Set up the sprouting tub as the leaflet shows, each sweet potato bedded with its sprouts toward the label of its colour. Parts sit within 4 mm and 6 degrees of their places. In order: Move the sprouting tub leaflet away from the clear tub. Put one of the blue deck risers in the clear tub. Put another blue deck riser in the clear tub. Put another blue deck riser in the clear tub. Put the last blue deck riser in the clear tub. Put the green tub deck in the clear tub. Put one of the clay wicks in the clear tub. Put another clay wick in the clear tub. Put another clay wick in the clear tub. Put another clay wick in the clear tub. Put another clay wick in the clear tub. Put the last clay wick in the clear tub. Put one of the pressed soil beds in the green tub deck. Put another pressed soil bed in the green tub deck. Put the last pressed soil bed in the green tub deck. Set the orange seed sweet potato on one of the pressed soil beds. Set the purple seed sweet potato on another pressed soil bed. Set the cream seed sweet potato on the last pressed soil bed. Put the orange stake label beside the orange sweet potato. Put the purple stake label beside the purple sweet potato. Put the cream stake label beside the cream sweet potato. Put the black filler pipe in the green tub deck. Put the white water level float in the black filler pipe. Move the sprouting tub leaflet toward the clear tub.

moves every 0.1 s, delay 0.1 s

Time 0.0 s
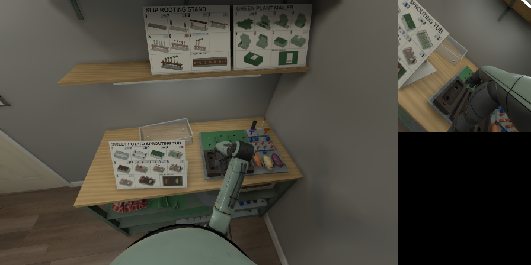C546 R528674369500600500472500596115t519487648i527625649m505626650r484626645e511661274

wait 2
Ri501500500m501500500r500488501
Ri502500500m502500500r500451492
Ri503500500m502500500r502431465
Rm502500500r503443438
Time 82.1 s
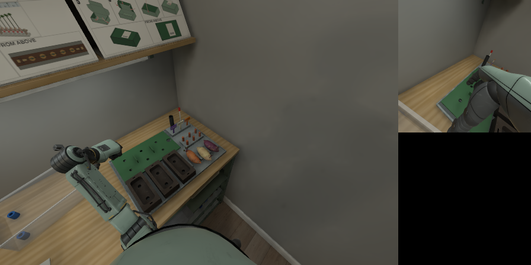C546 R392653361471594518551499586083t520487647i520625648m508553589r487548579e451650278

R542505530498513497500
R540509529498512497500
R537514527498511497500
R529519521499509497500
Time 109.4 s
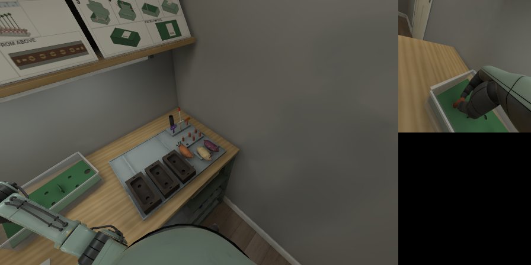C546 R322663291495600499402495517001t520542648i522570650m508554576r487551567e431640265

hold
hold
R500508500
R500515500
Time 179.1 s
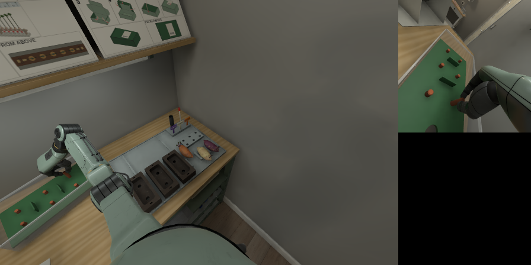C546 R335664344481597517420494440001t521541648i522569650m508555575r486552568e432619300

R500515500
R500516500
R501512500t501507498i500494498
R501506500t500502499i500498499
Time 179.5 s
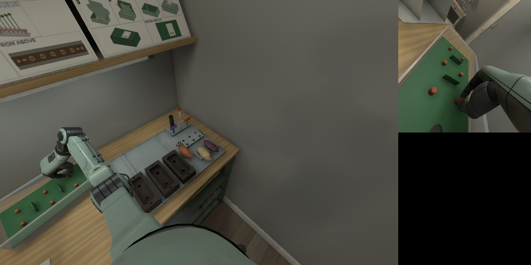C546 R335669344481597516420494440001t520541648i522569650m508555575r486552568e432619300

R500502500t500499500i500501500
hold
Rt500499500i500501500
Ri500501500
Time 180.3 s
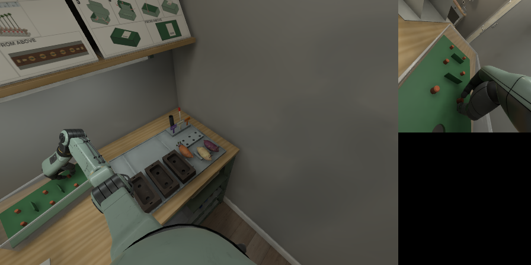C546 R335671344481597517420494441007t520537648i522574650m508555575r486552568e432620300

R500498500i499502500m500496507r500499506
R500490500m500500506r501499506
R500482500m500501505r501498505
R500481500m499501505r500498504
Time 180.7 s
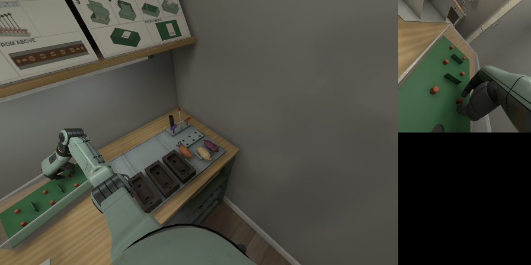C546 R335669344481597517420494440008t520536648i521576650m508552583r486550575e432619300

R501485500m499499504
R500492500m500500503
Rr500500501
hold
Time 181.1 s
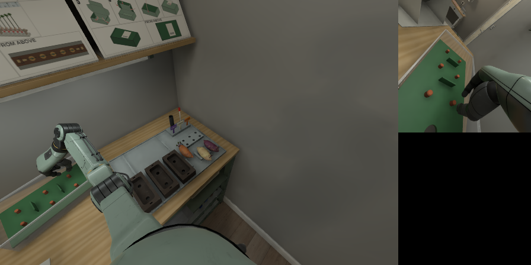C546 R335662344481597517420494441009t520536648i521577650m508552588r486548579e432619300

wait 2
Rt499494502i500507502m499500506
Rt499480503i499523503m498506527
Rt500465501i506536501m497533551
Rt501463498i506535498m501560550
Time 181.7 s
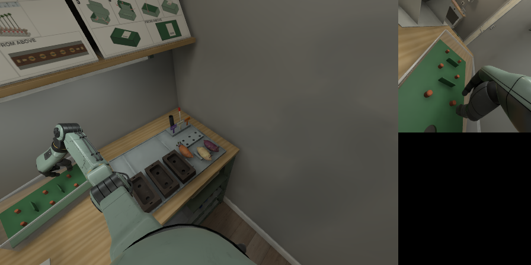C546 R335663344481597517420494441022t519528651i520587653m507552600r486548580e431619300

Rt501471496i504523497m501558529
Rt500484497i506512497m502539507
Rm501519500
hold
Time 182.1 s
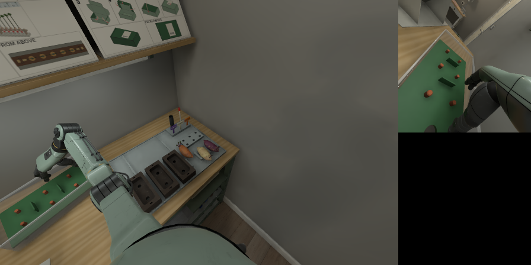C546 R335663344481597517420494440112t520489648i527622650m508617650r486548580e431618300

Ri501504499m500503500
R502499500t500502501i500501500m500498500
R506492496501500500500t500505501i500497499m500494500
R513484493502500500500t500508501i500492500m500491500
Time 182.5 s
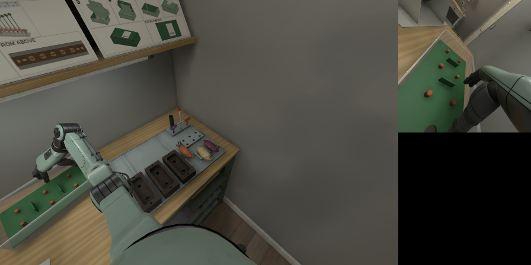C546 R336662344481597517420494440115t519487648i531623650m508625650r486548580e432619300

R524481494502500500500t500510501i500491500m500490500
R533482498502500501500t500509501i500491500m500489500
R542486504501499502500t500506500i500490500m500489500
R548492509501498502500t500504499i500490500m500489500
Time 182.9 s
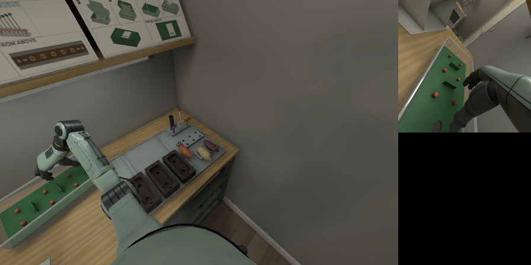C546 R345655342479596520420495440094t519498650i531611650m508613650r486548580e438628297

R552497512501498502500t500503498i500490500m500490500
R553500513500498503500t500507499i500489500m500490500
R553502514500498503500t500509500i500489500m500489500
R553503513500498503500t500510500i500489500m500489500
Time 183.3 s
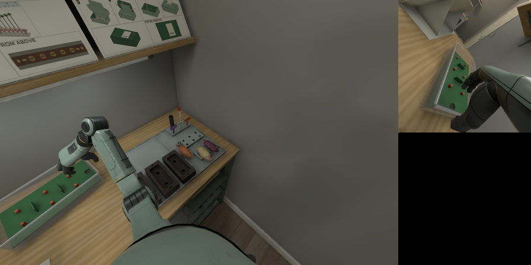C546 R367652347474594522422493438074t519505649i531598650m508599650r486548580e451638298

R552507512500499503500t500511500i500490500m500489500
R550513512501499502500t500511500i500489500m500489500
R545523510502498501500t500511500i500494500m500495500
R539532509502499501500t500511500i500494500m500495500
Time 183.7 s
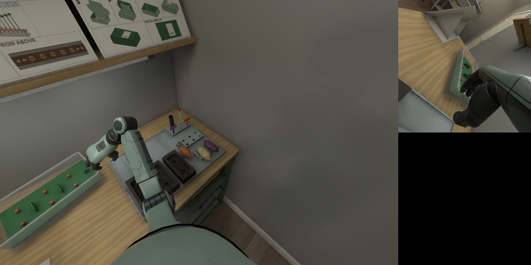C546 R390655352468592522424489436046t519518649i531584650m508584650r486548580e465645297

R532534507502500501500t500511500m500496500
R525531505502500501500t500501500m500498500
R517523503502500500500t500504499i500497499m500496499r500500498
R511515502t500502500i500500499m500499500r501500500
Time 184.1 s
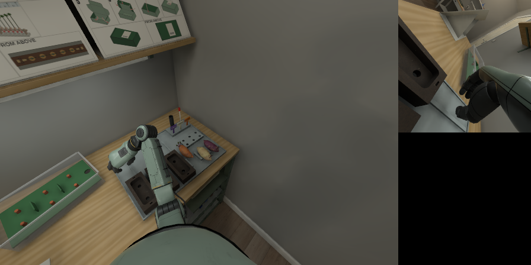C546 R404669355466591525425490435030t519530649i531578650m508579650r486548580e475652292

R505508501t500501500
Rt500504500i500499500m500499500r500501500
Rt500501500i500501501m500501500r499500500
R500499500t500501500m501500500
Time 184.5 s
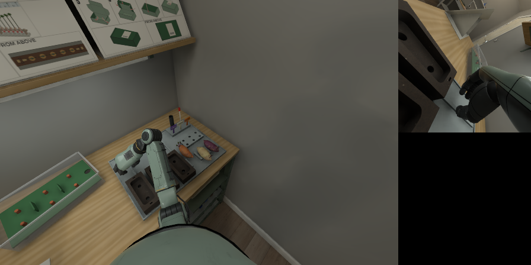C546 R407673356466590526425491435027t519531649i531577649m508578650r487548579e477653291

Rt500501500i500501500m500501500r500500501
hold
R500499500
R500496500e500496500
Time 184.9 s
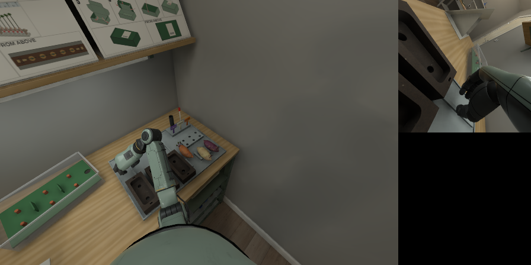C546 R407673356466590526425491435025t520533649i531578650m508578650r487549580e477653291

R500490500e500490500
R500484500e500484500
R501480500e500480500
R500476500e500478501
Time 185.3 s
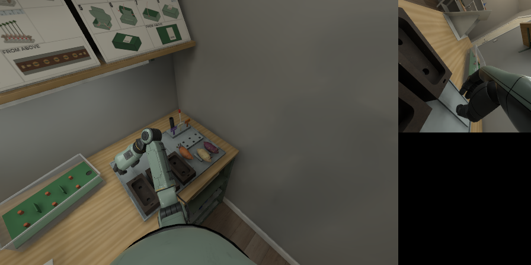C546 R407673356466590526425491435025t520534649i531578650m508578650r487549580e477654291

R500474500e499478501
R500476500e500479501
R500479500e500480501
R500481500e500481500
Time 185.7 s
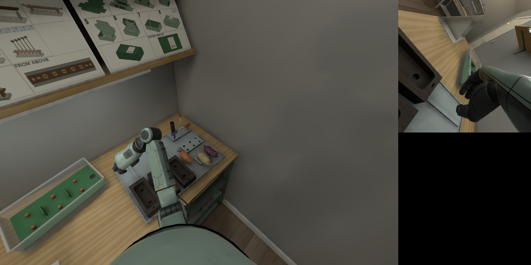C546 R407671356466590526424491435025t520534649i531578650m508578650r487549580e477654291

R500483500e500481500
R500482500e500481500
R500481500e500481500
R500480500e500481500
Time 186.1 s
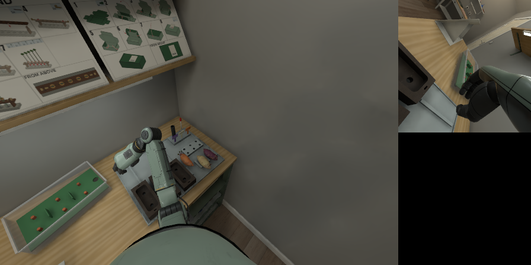C546 R407671356466590526425491435025t520534649i531578650m508578650r487549580e477654291

R500482500e500481500
R500482500e500481500
R500481500e500481500
R500480500e500481500
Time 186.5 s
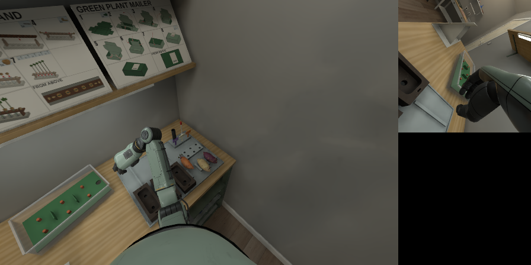C546 R407671356466590526425491435025t520534649i531578650m508578650r487549580e477654291

R500480500e500481500
R500482500e500481499
R500482500e501481499
R500484500e501481499
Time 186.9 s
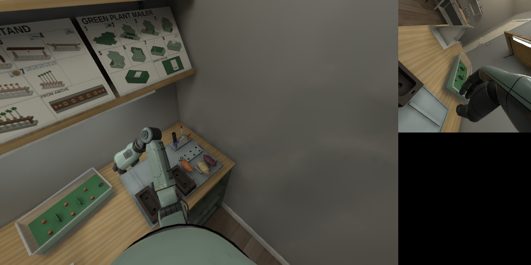C546 R407671356466590526425491435025t520534649i531578650m508578650r487549580e477654291

R500488500e501483498
R500493500e501490498
hold
hold
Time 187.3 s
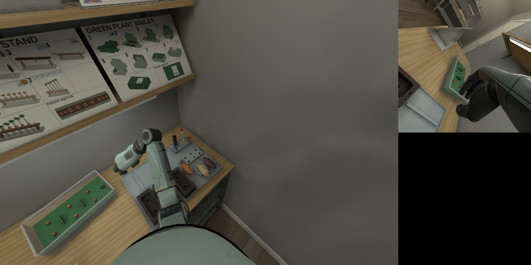C546 R407673356466590526425491435025t520534649i531578650m508578650r487549580e477653291

R510504502501500501500
R521509503
R532514505502499502500
R540518507502499503500
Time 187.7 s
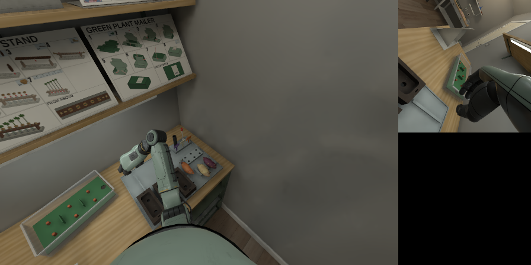C546 R413676357465590527425491435025t520534649i531578650m508578650r487549580e479654289

R544522508502499503500
R547523508502500502500
R547523508502500502500
R547523508503499502500
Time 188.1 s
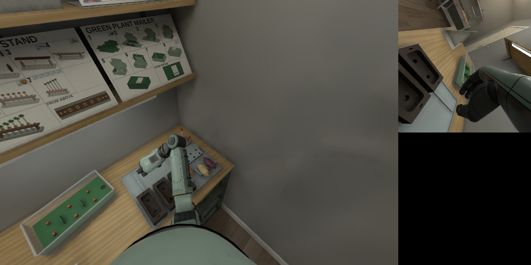C546 R433686361460587530426489434025t520534649i531578650m508578650r487549580e488657286

R547523508503499502500
R548523508502500502500
R548524508502500502500
R547524508503499502500
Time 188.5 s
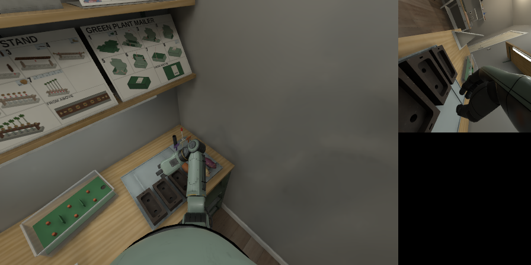C546 R454696365456584533427488432025t520534649i531578650m508578650r487549580e496658285

R546523508502499502500
R543523507501499501500
R535522505501498500500
R525520502500498500500
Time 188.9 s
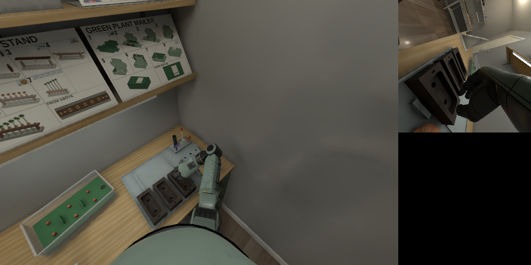C546 R474706368452581534429487431025t520534649i531578650m508578650r487549580e504656288

R513515500
R504511500
R500507500
R500504500
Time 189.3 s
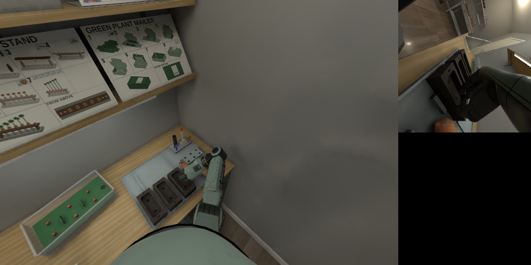C546 R479713368451580533430487430025t520534649i531578650m508578650r487549580e508654291

hold
hold
hold
hold
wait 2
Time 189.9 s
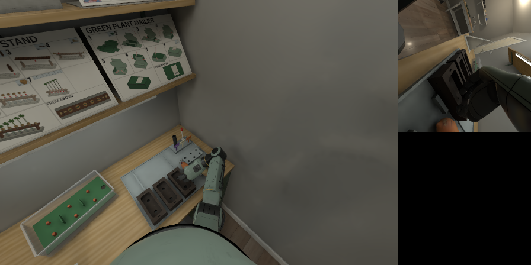C546 R479713368451581533430487430025t520534649i531578650m508578650r487549580e508654292

hold
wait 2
R499507500500499500500
R499513500
R500513500
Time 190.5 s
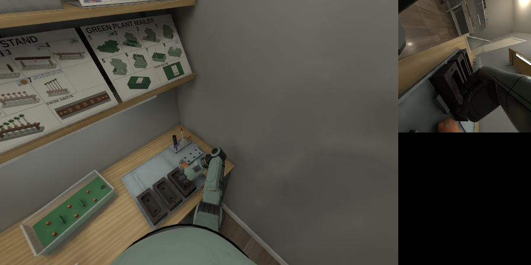C546 R478716368451581533431487429025t520534649i531578650m508578650r487549580e508654292

R500511500
R500506499
hold
hold
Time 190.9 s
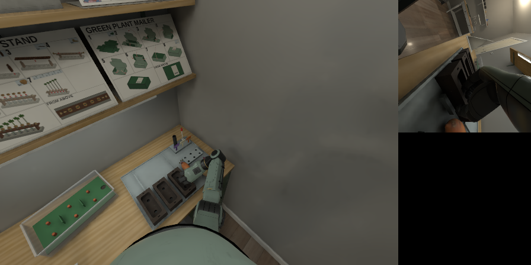C546 R478719368451581533431487429025t520534649i531578650m508578650r487549580e508653293

Rt500502500i500499500m500499500
Rt500505500i500496500m500495500
Ri500496500
Rt500504500i500495500m500495500
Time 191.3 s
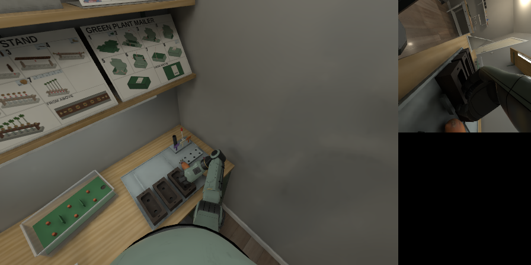C546 R478719368451581533431487429019t520537649i531576650m508575650r487549580e508653293

Rt500504500i500495500m500495500
Rt500504500i500495500m500495500
Rt500499500i500495500m500495500
Ri500495500m500500499
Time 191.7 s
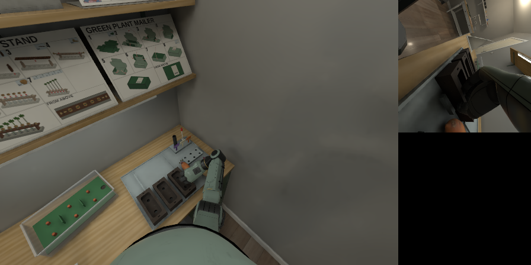C546 R478719368451581533431487429011t520540649i531570650m508571650r487549580e508653293

Rt501514496i499494498m500494497r500500498
Rt503529490i498489495m499488494r500500496
R501498501t504539483i497484492m499483491
R500489500499500500500r500500496
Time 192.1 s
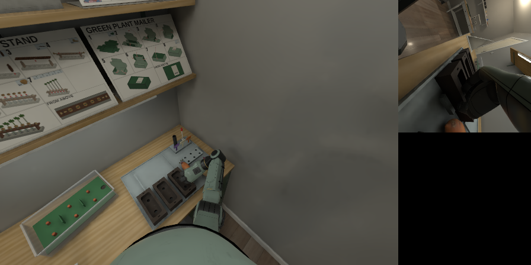C546 R478719368451581533431487429008t520541648i531568650m508569649r487549577e508653293

R499477500i496483493m498482492r500500497
R497466499500500500500t504535484m497481491r500500497
R492459497501501501500m498480490r500501497
R476464493502502501500
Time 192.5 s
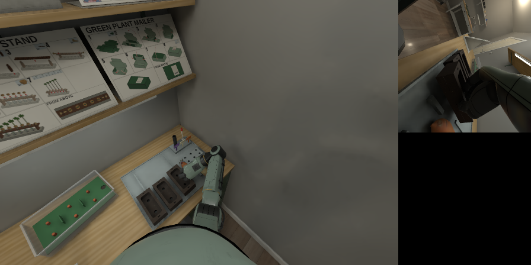C546 R478708368452581533430487430007t519543648i531569650m506571650r487549573e507654291

R459474488502502501500t506534485i496481492r500501497
R451482483
R450486481500499502500r500501497
R450490481500498502500
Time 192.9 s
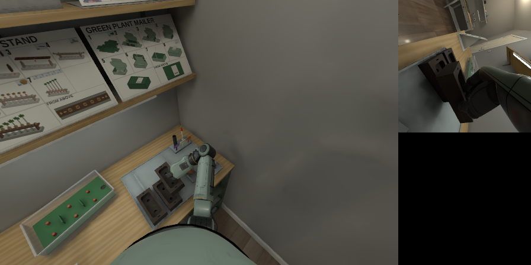C546 R460697362453580536429489431007t519543648i529569650m508571650r487550570e501659282

R451491481
R451492480500498502500
R450492479
R450493479500497501500
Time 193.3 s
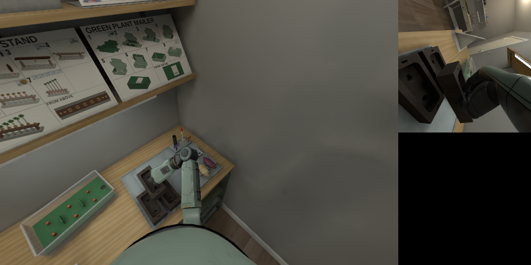C546 R438694353451580535430489429007t519543648i529569650m508571650r487551568e494662275

R451493479500497501500
R451493480499498501500
R451493480499498501500
R450492480500497502500
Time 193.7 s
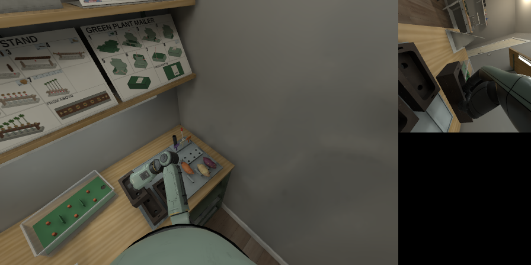C546 R416691344451580533433489427007t519543648i529569650m508571650r487551568e488663271

R450493480500497502500
R450493480499497501500
R450493479499497501500
R451493479
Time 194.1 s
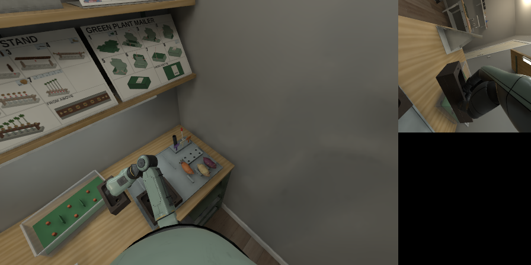C546 R393688334449581531436488424007t519543648i529569650m508571650r487551568e481663270

R451493480500498501500i498481492m498479489r500501499
R451493480500497501500
R450493480499497501500
R450494480499497501500t505533485m503484491
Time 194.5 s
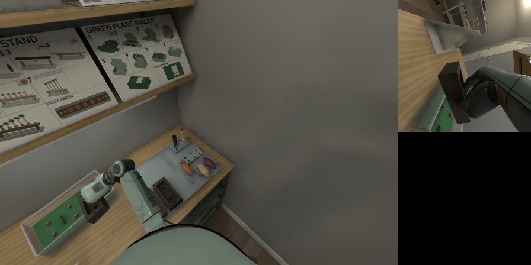C546 R371685325448581529438488422006t519544648i532569650m504568649r486552567e472660272

R450494480
R450494480500498501500
R450495480500497501500t504532486i495480491m498481490
R450497480500497501500
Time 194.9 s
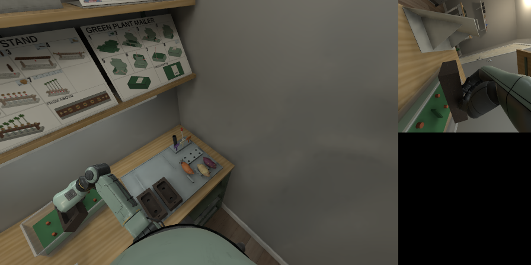C546 R349683315447581526441488420006t521544648i533569650m510569650r486552567e460656273

R451499480500497501500
R452504480499498501500
R456511482499498501500
R469519488
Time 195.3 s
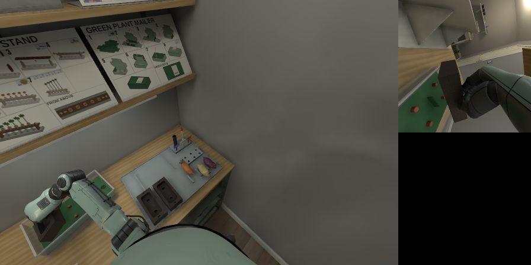C546 R327685306446581524444487418006t521544648i533569650m511570650r486552567e446648275

R483523494
R494520498m495480489
R500512501
R502506501
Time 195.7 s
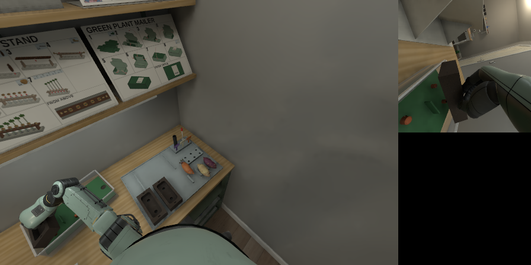C546 R320694303446581523445487418006t520544648i533569650m509569650r486552567e439643275

R501503500
R500501500
hold
hold
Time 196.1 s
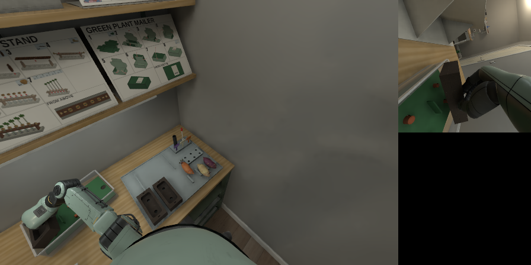C546 R320696303446581523445487418006t520544648i532569650m507569650r486552567e439643275

hold
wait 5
R501499500500500501500
R501499501499499503500t506532486i495479490m499482489
R502499501498499505500
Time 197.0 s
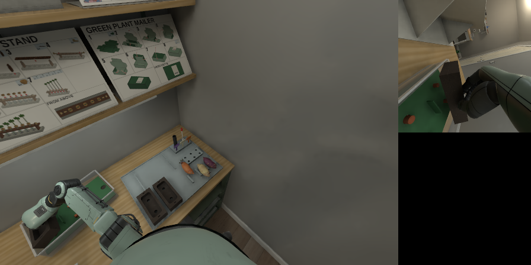C546 R320696303445580523445486417006t520544648i532569650m507568650r486552567e439643275

R503499501498500506500
R503499501497500508500
R503498502496500509500t507528488i491476489m502496499
R504500502496499509500
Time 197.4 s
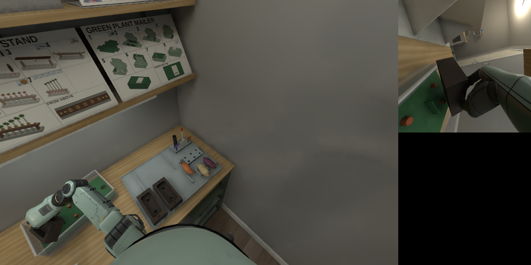C546 R321695304437575519448477418000t517548647i534569650m505556642r486552567e442645276

R503499502496499510500t510528488i495477490m501496499
R502499502496500510500i502472489m500501502
R503500501496499509500t505527488i502471488m500501501
R503499501496499508500t505527488i498470487m500498499
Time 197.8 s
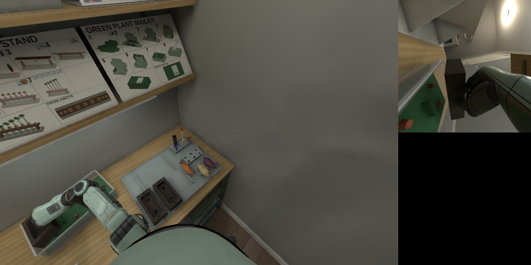C546 R321695304427566514452465419000t521548647i529573651m507553642r486552567e445646277

R502499501497500507500
R502499500498500506500
R501499500498500504500
R501500500
